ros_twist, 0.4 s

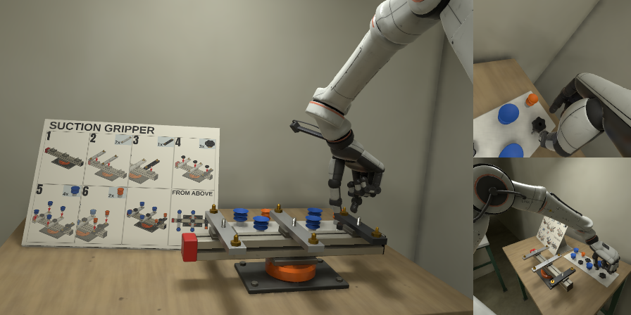R 627 -384 77, -1 0 -100, 1 -100 0, 26, tips 22 33 176, 22 99 178, 9 62 106, -14 57 94, -30 55 84. Base. Camera -34 497 363, 78 -60 -16, -60 -80 6

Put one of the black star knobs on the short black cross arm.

twist: {linear: {x: 0.007, y: -0.002, z: -0.029}, angular: {x: 0.00, y: 0.00, z: 0.00}}
gripper: {position: 0.026}
thumb: {thumb_x: 0.000, thumb_y: 0.000, thumb_z: 0.000}
index: {index_x: 0.000, index_y: 0.000, index_z: 0.000}
middle: {middle_x: 0.000, middle_y: 0.000, middle_z: 0.000}
ring: {ring_x: 0.000, ring_y: 0.000, ring_z: 0.000}
little: {little_x: 0.000, little_y: 0.000, little_z: 0.000}
cmd_vel: {linear: {x: 0.000, y: 0.000}, angular: {z: 0.000}}
